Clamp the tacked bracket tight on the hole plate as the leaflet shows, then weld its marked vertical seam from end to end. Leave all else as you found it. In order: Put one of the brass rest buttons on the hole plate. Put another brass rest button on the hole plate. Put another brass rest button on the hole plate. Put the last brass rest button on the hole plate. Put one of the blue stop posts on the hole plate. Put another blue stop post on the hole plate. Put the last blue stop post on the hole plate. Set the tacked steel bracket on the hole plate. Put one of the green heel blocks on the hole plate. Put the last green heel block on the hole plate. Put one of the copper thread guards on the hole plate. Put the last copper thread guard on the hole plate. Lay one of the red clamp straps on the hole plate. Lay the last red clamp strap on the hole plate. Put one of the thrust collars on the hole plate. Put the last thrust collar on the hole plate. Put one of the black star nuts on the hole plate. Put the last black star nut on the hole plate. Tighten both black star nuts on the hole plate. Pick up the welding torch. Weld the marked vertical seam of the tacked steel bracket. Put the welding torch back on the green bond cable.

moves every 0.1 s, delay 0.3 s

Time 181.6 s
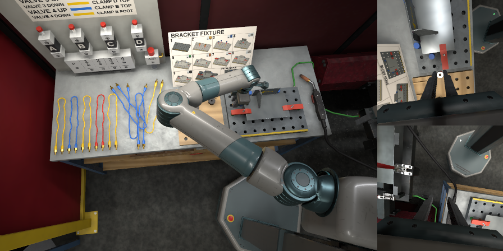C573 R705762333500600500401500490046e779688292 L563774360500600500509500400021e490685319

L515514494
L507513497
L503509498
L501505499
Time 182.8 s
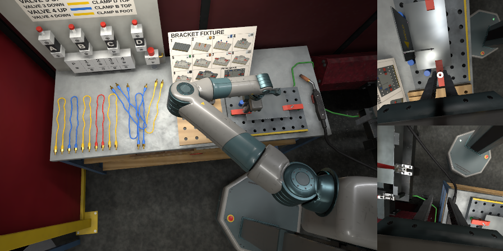C573 R705762333500600500401500490046e779688292 L575781357500600500509500400021e498689330

hold
hold
L500504499
L499508498
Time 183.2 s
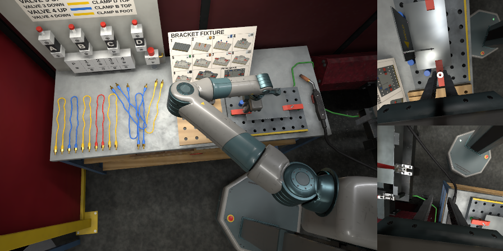C573 R705762333500600500401500490046e779688292 L575781357500600500509500400021e498689329

L499513498
L500515498
L500516498
L501514499
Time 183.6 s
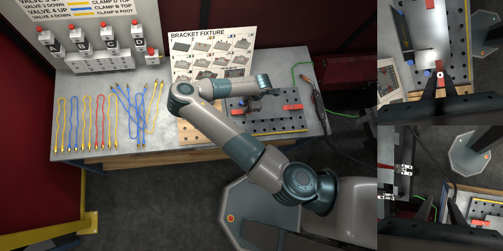C573 R705762333500600500401500490046e779688292 L575782357500600500509500400021e498689329

L500510499
hold
hold
hold
